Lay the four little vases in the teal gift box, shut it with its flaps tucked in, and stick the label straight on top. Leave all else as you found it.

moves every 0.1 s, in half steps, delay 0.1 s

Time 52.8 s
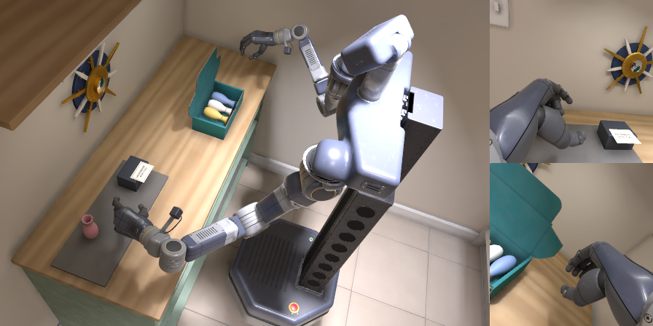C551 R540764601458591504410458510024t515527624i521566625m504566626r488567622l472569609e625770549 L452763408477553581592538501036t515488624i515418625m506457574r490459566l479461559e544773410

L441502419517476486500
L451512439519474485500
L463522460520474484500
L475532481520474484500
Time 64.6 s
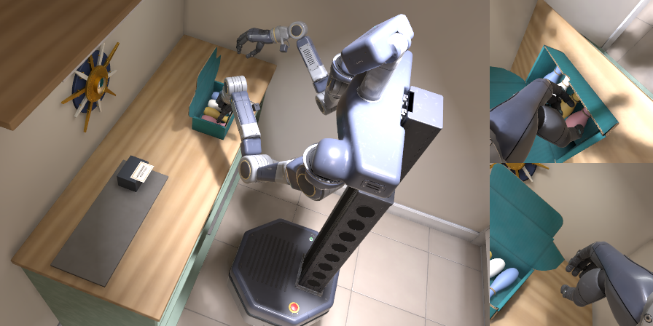C551 R534755592461592506409461514024t515527624i521566625m504566626r488567622l472569609e623768551 L518789534463592484471473408023t516479624i517426625m506456568r490459560l478459553e547760450

R460432423498512494500 L503434472516478499500m500501505l500500503
R460432426498512494500 L495458465519472497500l500500502
R455438429498510494500 L491474462521470498500r500500502
R450448430498510494500 L493480464521470498500
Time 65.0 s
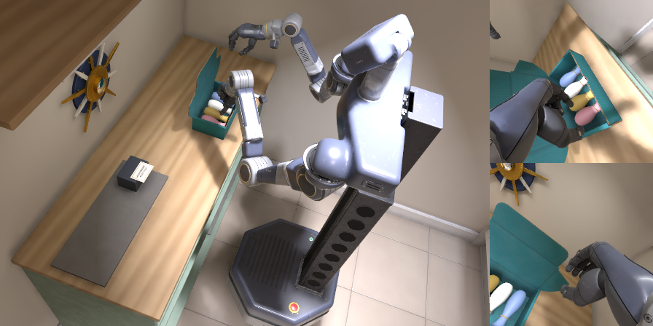C551 R525740576467594509409466523024t515527624i521566625m504566626r488567622l472569609e615760561 L519774530467594490486485402024t516481624i515426625m506457574r490460564l478460558e548762447

R443468437 L490484463522470497500
R436486449499504498500e438466515 L490484463522470497500l501501501
R435500457e446476505 L493484464522472497500
R438506462e453486498 L493484464522472497500
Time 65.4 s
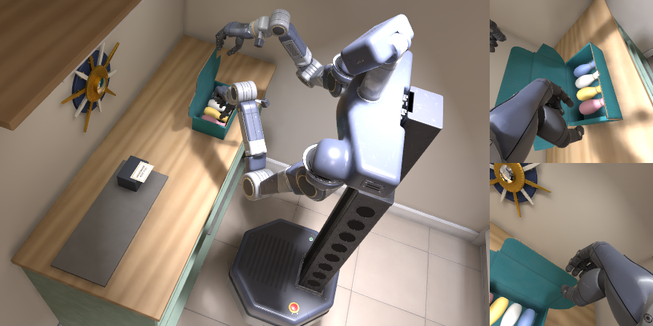C551 R512733563471595510409469528024t515527624i521566625m504566626r488567622l472569609e600750569 L517771522470595499509502400024t516481624i515426625m506457574r490460566l479461559e552769440

R454506471 L490484463521470498500
R472502480 L488484465521470498500
R487500492 L485484467522470497500
L481486469522470497500
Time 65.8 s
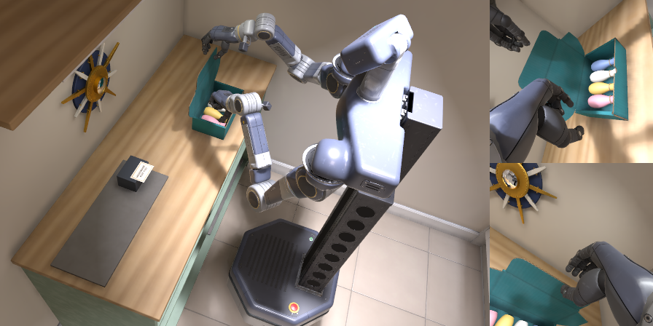C551 R502734557471595509409470529024t515527624i521566625m504566626r488567622l472569609e592748568 L514767515471595509531518407024t516481624i515426625m506457574r490460566l479461560e557774433

L477488472522470500500
R502498496 L468488478522470500500
L456490484522472497500
L446494491522472497500
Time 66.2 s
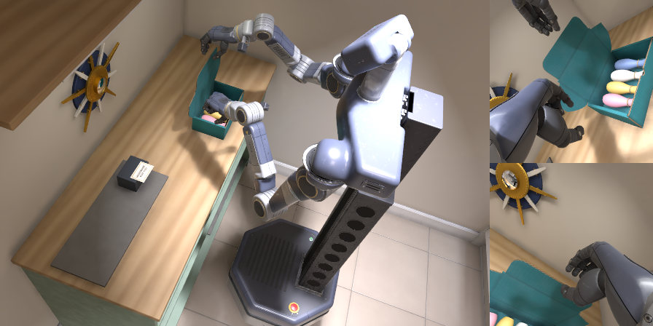C551 R501734557471595509409469529024t515527624i521566625m504566626r488567622l472569609e591748568 L509764510470594518552532421024t516481624i515426625m506457574r490460566l479461560e562777428

L436496495522470497500
L431496498522470497500
L428496500523470499500
L430496499523470499500
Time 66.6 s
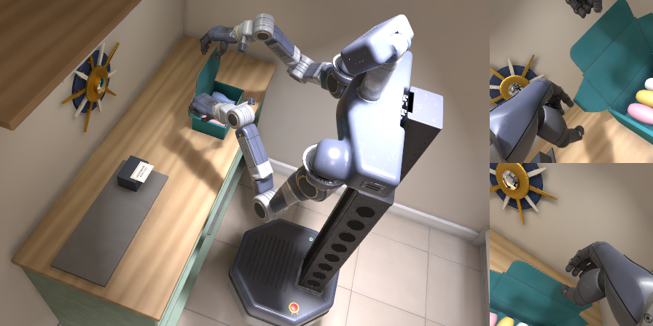C551 R501734556471595509409469529024t515527624i521566625m504566626r488567622l472569609e591748568 L495763509467591527569542441024t516480624i515426625m506457574r490460566l479461560e562777428

L431496498522470500500
L435496500521472498500
L450496500516480499500
L467496498510486500500
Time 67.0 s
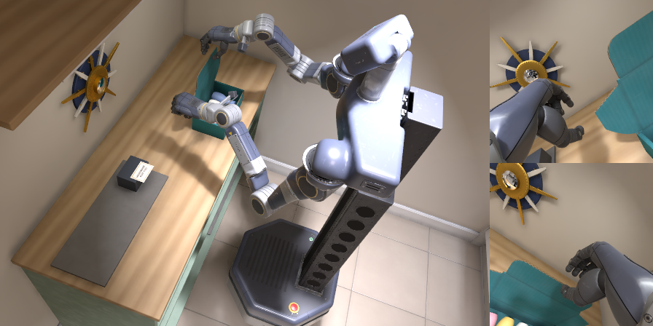C551 R501734556471595509409469529024t515527624i521566625m504566626r488567622l472569609e591748568 L479763510462586534580549465024t516480624i515426625m506457574r490460566l479461560e559775432

L486496497506492501500
L499498498
hold
hold
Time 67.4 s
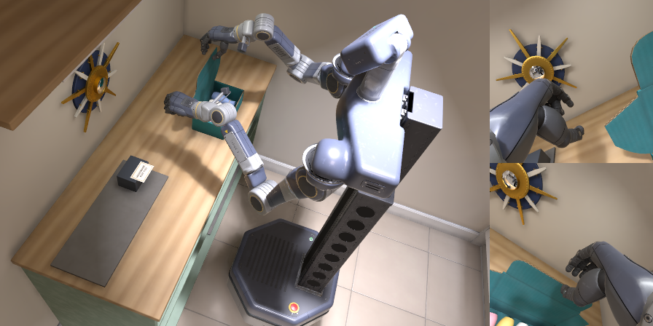C551 R501734556471595509409469529024t515527624i521566625m504566626r488567622l472569609e591748568 L474762510460584535582550473024t516480624i515426625m506457574r490460566l479461560e558774433

Li500499500
Lt499504501i500495501m500500504r500500501
Lt499513502i501486502m499498519r499501514l500501504
Lt499523501i504475501m498478542r498489539l500499525
Lt500526498i505476498m498445545r496456553l497476546
Lt501519497i505483497m499446530r498436540l492441539
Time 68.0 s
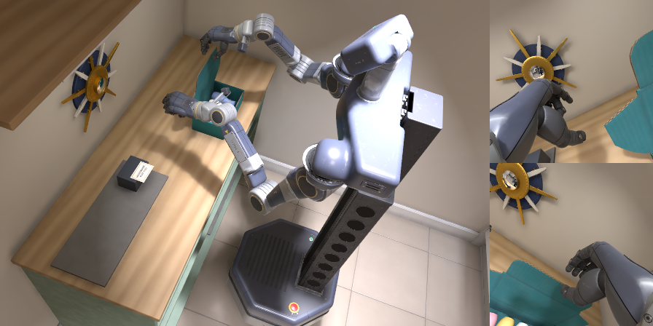C551 R501734556471595509409469529024t515527624i521566625m504566626r488567622l472569609e591748568 L474762510460584535582550473045t515493626i516411627m505454595r490461582l479463567e558774433

Lm500460510r499451517l492437517
Lm500482500r501473501
Lr500488498l500486495
Ll501495497
